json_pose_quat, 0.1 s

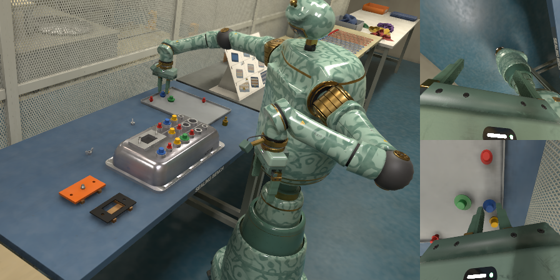R 429 -639 38, -1 -1 -100, 83 -56 0, 27. L 294 382 211, 0 0 -100, 0 -100 0, 110. Base. Camera 729 1237 839, -26 -84 -48, -97 21 15
{"right": {"position": [0.429, -0.639, 0.038], "rotation": [0.003, 0.884, 0.467, -0.006], "gripper": 0.027}, "left": {"position": [0.294, 0.382, 0.211], "rotation": [0.001, -1.000, -0.001, 0.001], "gripper": 0.110}, "base": [0.000, 0.000, 0.000]}

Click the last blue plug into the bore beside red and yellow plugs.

{"right": {"position": [0.428, -0.638, 0.030]}, "left": {"position": [0.294, 0.383, 0.211]}}
